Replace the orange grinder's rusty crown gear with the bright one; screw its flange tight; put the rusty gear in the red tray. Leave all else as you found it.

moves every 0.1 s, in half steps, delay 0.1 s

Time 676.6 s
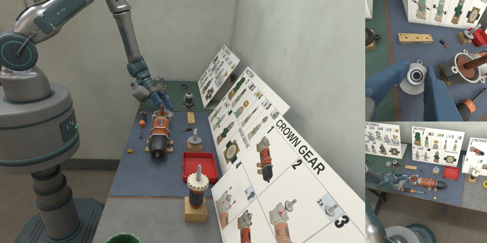C529 R486622491558570459452488413037e421488500

R499498498
hold
hold
R499498498500500500512
hold
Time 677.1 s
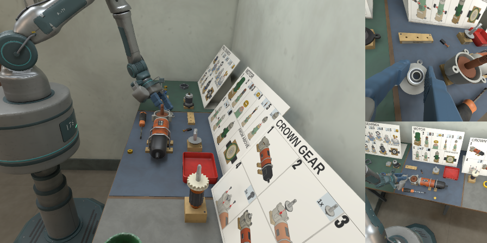C529 R486623491558570459452489413038e421488500

hold
hold
R497496497
R496492495
R495478493
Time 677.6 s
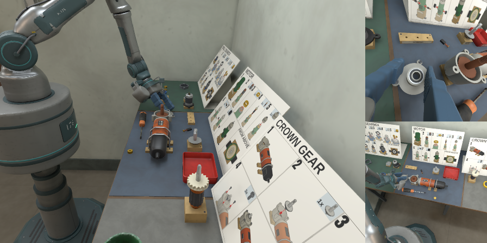C529 R486623491558570459452488413049e421488500

R497458493
R496438495
R497426497
R497420499
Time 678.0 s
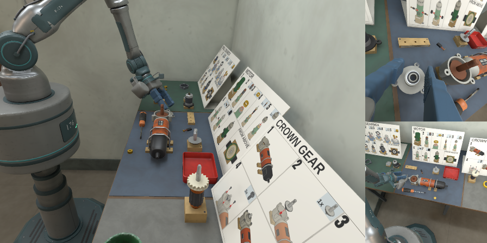C529 R485615490558570459453489413049e417482497

R499422498
R499436498
R499456498
R499476498
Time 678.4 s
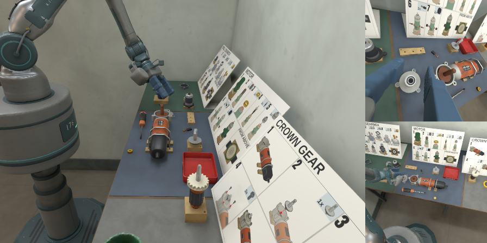C529 R485600491558570459453489413049e409472492

hold
hold
hold
hold
hold
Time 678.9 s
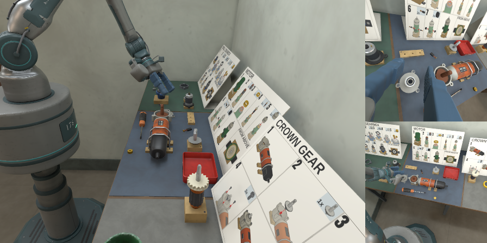C529 R485598491558570459452488413049e407470491

R497498497
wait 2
R499496496
hold
R498498494500500500481
R493498488502500499500
R487500473503500497500
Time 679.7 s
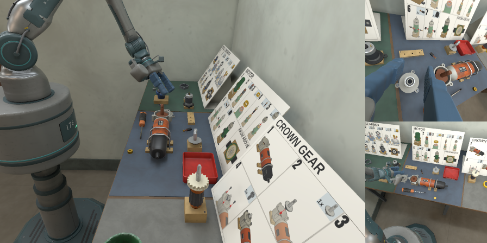C529 R485598490558570459453488413048e407470491

R480498450507500495500
R473502429510500494500
R470504419510502493500
R473512422509502496500
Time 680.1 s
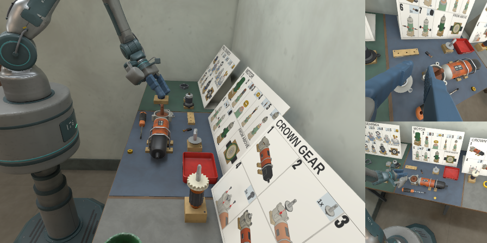C529 R482598481560570462452494412030e407467485

R491522440507500496500
R507530456505500497500
R515534474
R519530485
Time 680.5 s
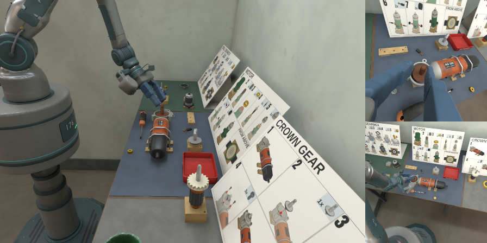C529 R480603468562570466452500412030e410468479

R515522494
R511514496
R506506499
R502502499
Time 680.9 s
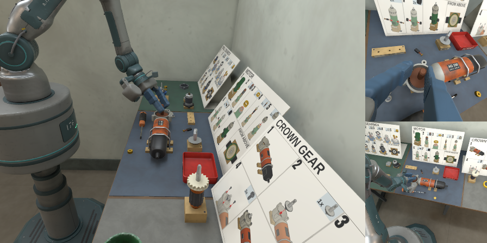C529 R484608467562570466452500412030e417473479

hold
R497498499500500500470
hold
hold
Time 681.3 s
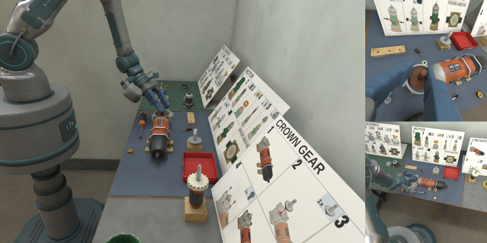C529 R484609467562570466452500412024e417473479

hold
R499498498
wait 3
R499496498
R499492498
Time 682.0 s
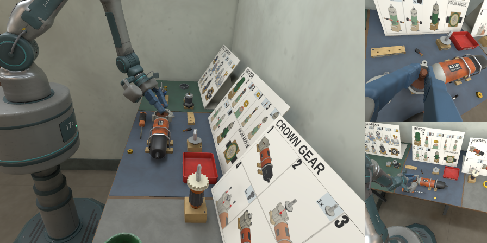C529 R484609467562570466452500412014e417473479

R497484499
R497476499
R497466499
R499456498
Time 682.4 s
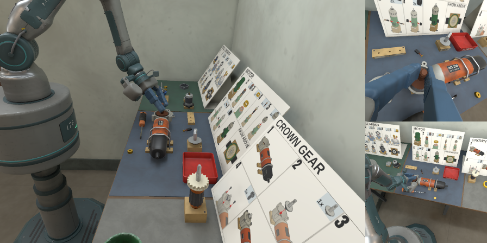C529 R484606467562570466452500412014e415471478

R501448493
R507446483
R518454463
R530466443
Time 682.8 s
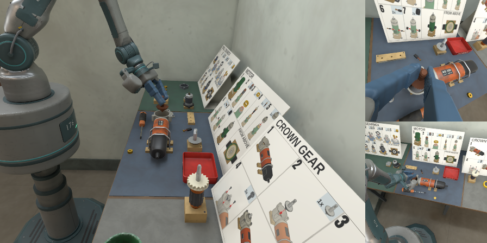C529 R485597465562571466452500412014e408465475

R539482422
R545492412
R547496406499502498500
R545496407
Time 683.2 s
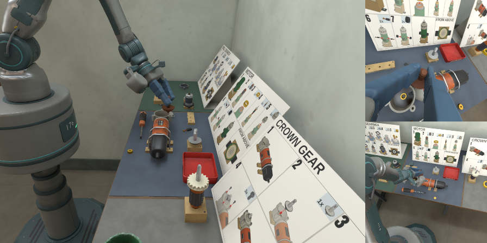C529 R494593448562571466452500412014e410464462

R545496407
R545496409
R545496409502502499500
R545496409
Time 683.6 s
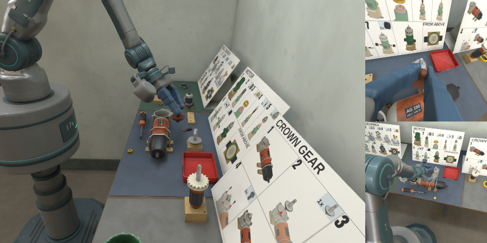C529 R503593432562570465451500413014e413466454

R545496408
R545496410
R545496410
R544500412
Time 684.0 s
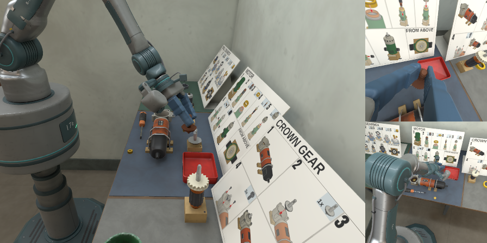C529 R514593410562571465451500413014e419472441

R540514422499502498500
R534532434
R523548456
R513554474
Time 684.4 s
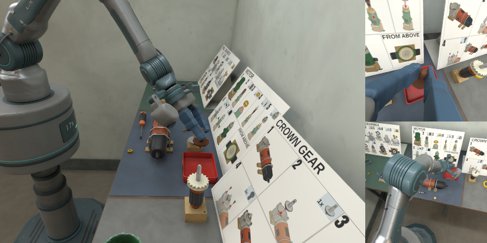C529 R522597395561571465450500413014e423478435

R504542491
R499522498
R497506502
hold
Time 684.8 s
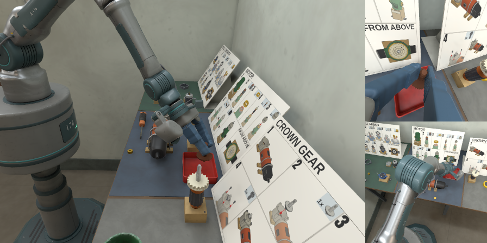C529 R524606391562570464450500413014e428485431

hold
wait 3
R496494505
R497494506
hold
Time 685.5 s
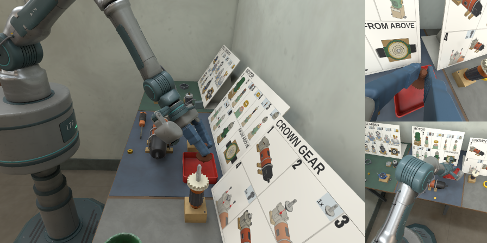C529 R524606392562570464450500414014e429485432

hold
hold
R495504503
R493516504
R491532505
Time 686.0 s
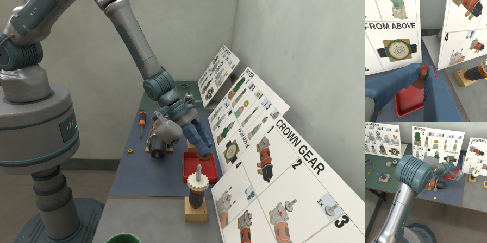C529 R524607392562570464450500414014e429486431

R493540504
R494538501
R497526502
R497514502
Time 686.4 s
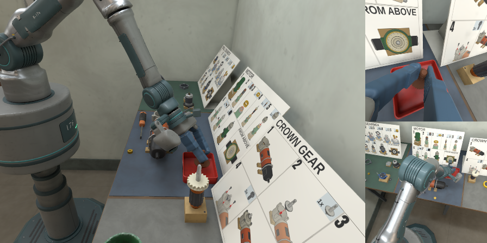C529 R523615392562570464450500414014e433491430

R497504502
R497504502
hold
hold
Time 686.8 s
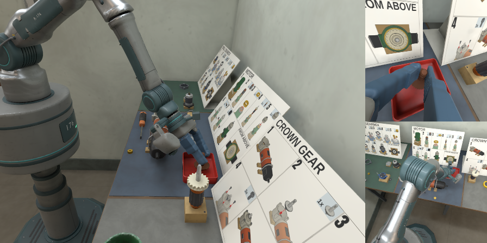C529 R523616392562570464450500414014e433491430

R497506502501500502514
hold
hold
hold
hold
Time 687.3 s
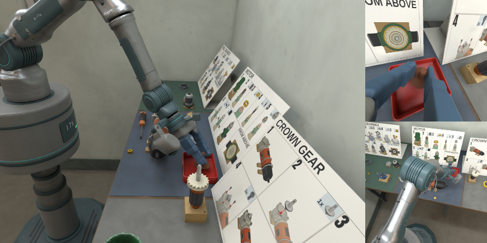C529 R523617392561571465450500414028e433492430

R497494502
hold
R497494499
R495484499
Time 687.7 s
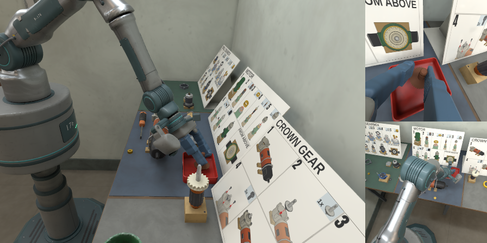C529 R523617392561571465450500414028e433492430

R488468500
R486452504
R487444505
R490450506
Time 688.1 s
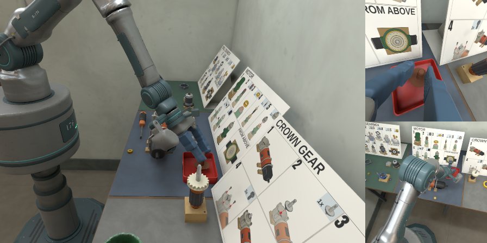C529 R521610392562570465450501414028e429485431

R493466504
R497482502
hold
hold
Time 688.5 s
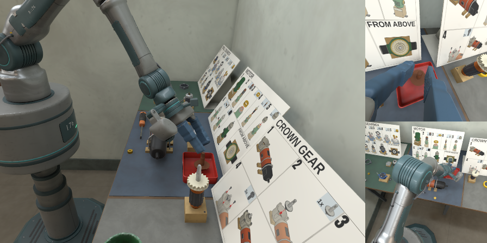C529 R520605393561571465450500414028e427482432

hold
R495496515
R494496529
R489494553497502499500
R485494574498504501500
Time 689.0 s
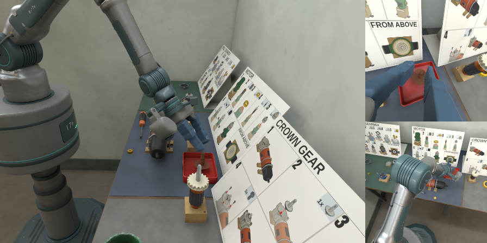C529 R520604396561570465450500414028e426481435

R483494594500504500500
R483494604500506500500
R481496603500506500500
R482496596500504500500
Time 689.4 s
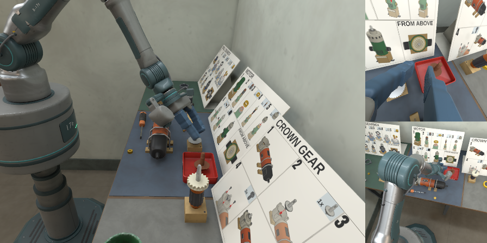C529 R517604416560570462446500416028e426478448

R485498576500502500500
R490502554500502500500
R494504528
R497504509
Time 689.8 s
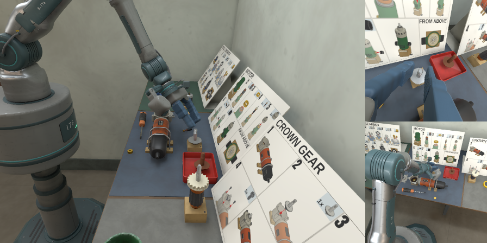C529 R514604430559570460445500417028e426478455

hold
hold
R498498501
hold
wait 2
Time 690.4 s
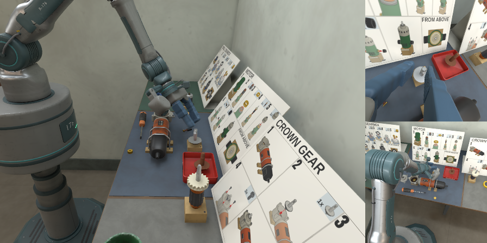C529 R514605431559570461445500417028e426478456

hold
R497498499
R496498498
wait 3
R501502497
R504508495
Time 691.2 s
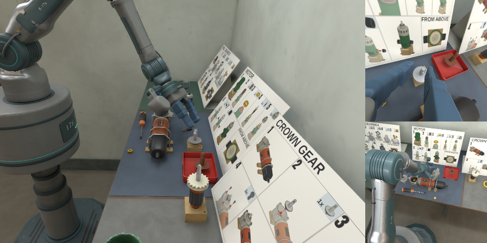C529 R514605430559570461445500417028e427478455

R508518490
R510524486
R512528485
R509526489500502500500
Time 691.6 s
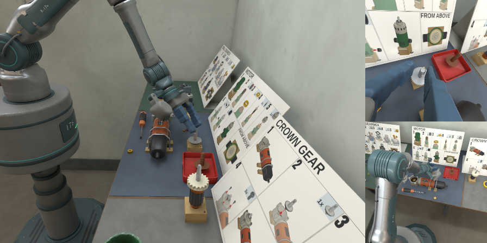C529 R516609428559570461445500417028e429481454

R507520496
R504512499
R501508502
hold
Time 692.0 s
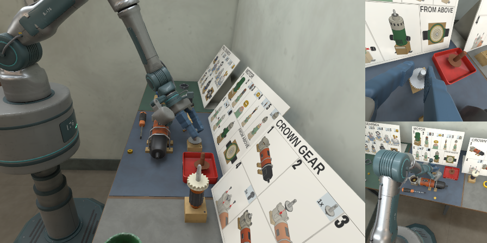C529 R518614427559571460444500417028e433486453

hold
R498498501500500500472
hold
hold
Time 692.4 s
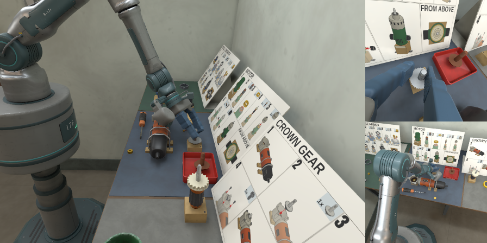C529 R518614427559571460444500417014e433486454

hold
hold
hold
R497494499
R497490499
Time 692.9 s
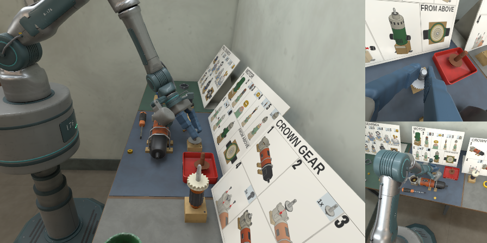C529 R518614427558571460444500417014e433486454

R498480501
R497470502
R493456507
R488446511
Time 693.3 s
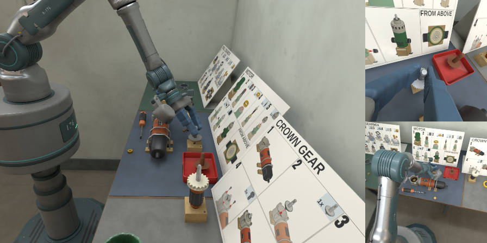C529 R518610427559571460444500417014e431484454

R482436517
R476434526
R465444538
R457458548
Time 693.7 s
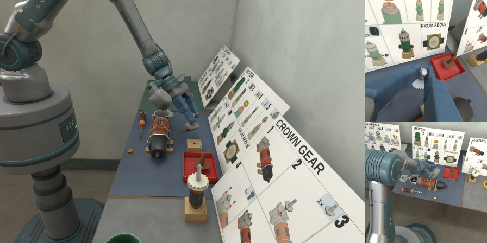C529 R514598432559571460444500417014e423475456

R450476558
R442490565
R438498568
R437498568
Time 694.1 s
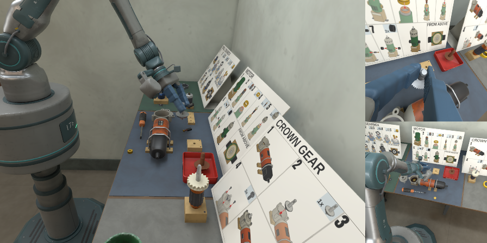C529 R504594444559570460444500417014e416469462

R439498567
R439498567
R441506563
R449512556
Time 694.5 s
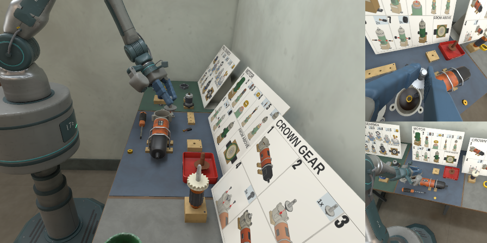C529 R491594458559570460444500417014e410466470

R460524544
R472530531
R484534516
R492528506
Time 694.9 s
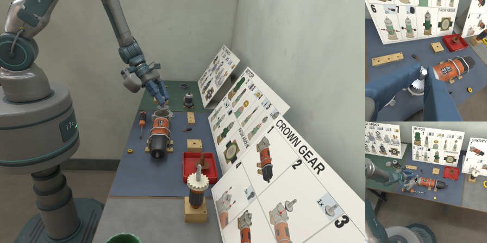C529 R484600467559571460444500417014e410467478

R496518501
R497508499
hold
hold
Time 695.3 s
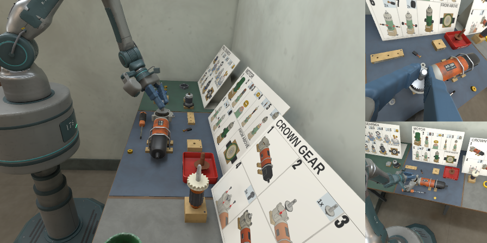C529 R484604467559571460444500417014e413470480

hold
hold
hold
R498498497
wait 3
R496498498
R496500498
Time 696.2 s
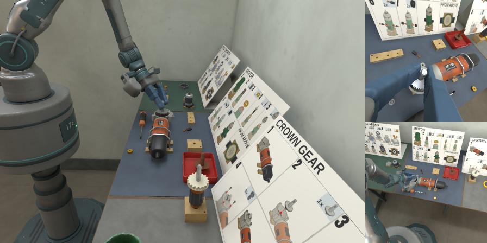C529 R484604467558571460444500417014e413470479

R497504495498502501500
R498508497
R498510497
R497510499
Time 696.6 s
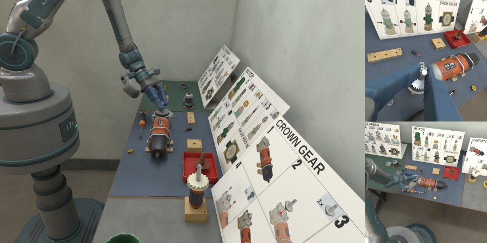C529 R484606466558571459443499418014e415472480

R496510498
R497508499
R499506498
R498502497
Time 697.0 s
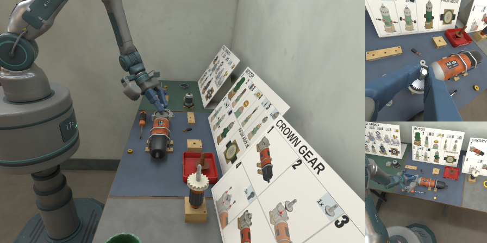C529 R484608466558571459443499418014e416473481

hold
hold
R498500497
R498500497500502500515
hold
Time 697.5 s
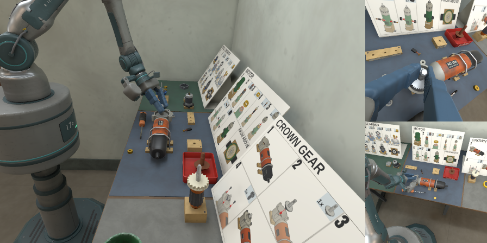C529 R484608466558571459443499418014e417473481

R499500498500500500500
hold
hold
R496494498
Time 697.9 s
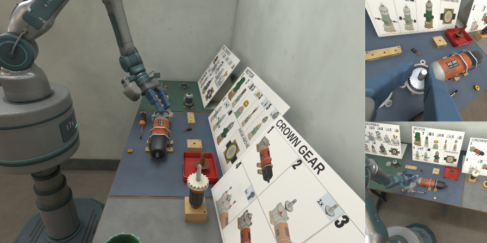C529 R484609466558571459443499418029e417474481

R495490496
R492478496
R489466498
R488456503
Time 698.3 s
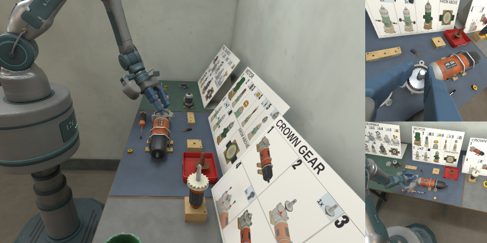C529 R482605466558571459443499418029e414471480

R487452506
R491462504
R496476501
R499490498
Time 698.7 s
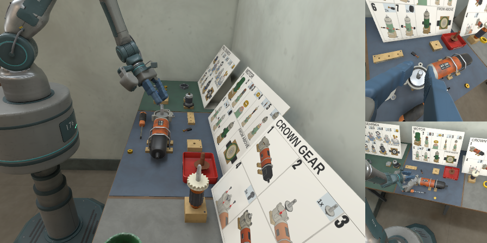C529 R481598467558571459443499418029e408466479

hold
hold
R498500508498500501524
R497504521498498501500
R498510544497496502500
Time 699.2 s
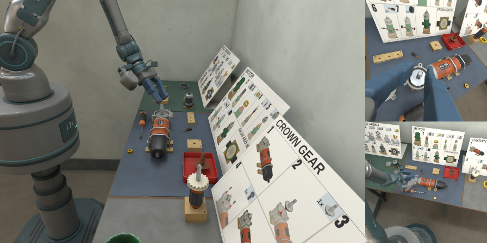C529 R481598468557571459443498418029e408466480

R497516562495494503500
R498524579492492503500
R498532587492490502500
R498542579493490504500
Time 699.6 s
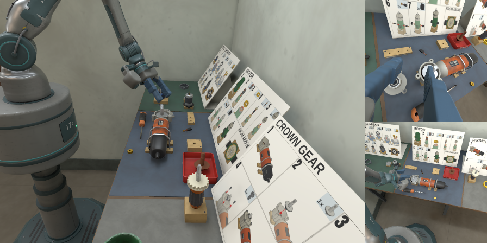C529 R481602482558570458447494416053e410472491

R499546564496490505500
R497544541497492504500
R497538523496494502500
R499524509
